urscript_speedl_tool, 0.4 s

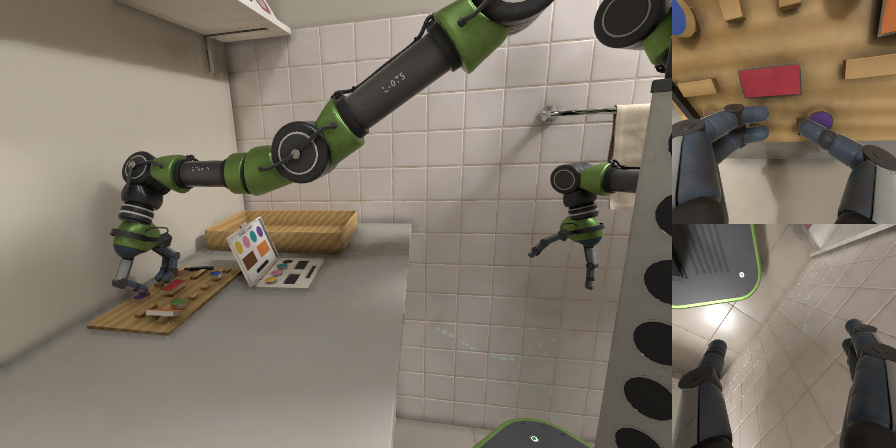R 568 392 889, -17 95 26, -53 -31 79, 126, tips 0 -75 146, 12 74 147, -12 74 147. L -398 310 703, 6 99 13, -44 14 -89, 29, tips 0 23 129, 12 -23 131, -12 -22 131. Base. Camera 1130, -1 26 96, 100 5 0

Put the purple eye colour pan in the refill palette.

speedl(in_tool([0.000, 0.000, 0.000, 0.00, 0.00, 0.00]), a=5) # right
rq_move(0) # right
set_thumb([0.000, 0.000, 0.000]) # right
set_index([0.000, 0.000, 0.000]) # right
set_middle([0.000, 0.000, 0.000]) # right
speedl(in_tool([0.001, 0.000, -0.032, 0.00, 0.00, 0.00]), a=5) # left
rq_move(196) # left
set_thumb([0.000, 0.000, 0.000]) # left
set_index([0.000, 0.000, 0.000]) # left
set_middle([0.000, 0.000, 0.000]) # left
set_base([0.000, 0.000, 0.000])
